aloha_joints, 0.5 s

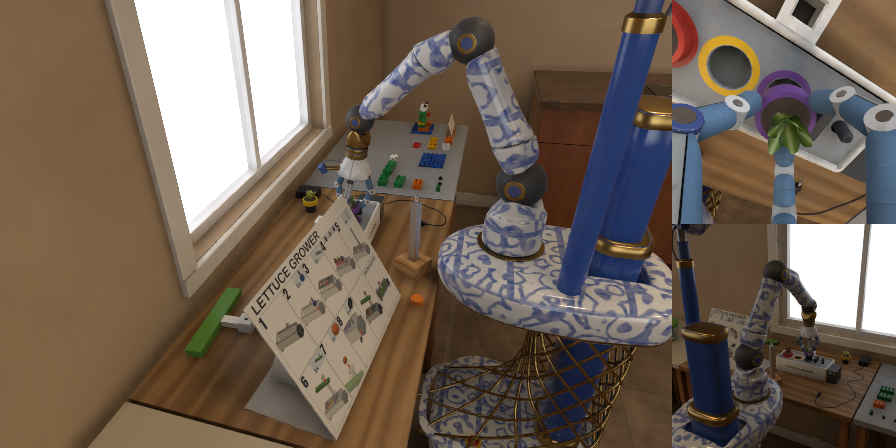R joints 18 21 9 113 -1 40 81, 493 -62 124, 11 3 -99, 0 -100 -3, 44, tips 0 -28 146, 26 15 146, -27 16 147. Torso joints 510. Base. Camera 166 1048 757, 27 -81 -52, -95 -30 -4
[0.310, 0.364, 0.163, 1.979, -0.012, 0.695, 1.416, 0.31, 0.000, -0.028, 0.146, 0.026, 0.015, 0.146, -0.027, 0.016, 0.147, 0.510, 0.000, 0.000, 0.000]

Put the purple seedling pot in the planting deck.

[0.286, 0.427, 0.145, 2.004, -0.036, 0.607, 1.438, 0.21, 0.000, -0.018, 0.142, 0.014, 0.008, 0.141, -0.013, 0.006, 0.141, 0.510, 0.000, 0.000, 0.000]
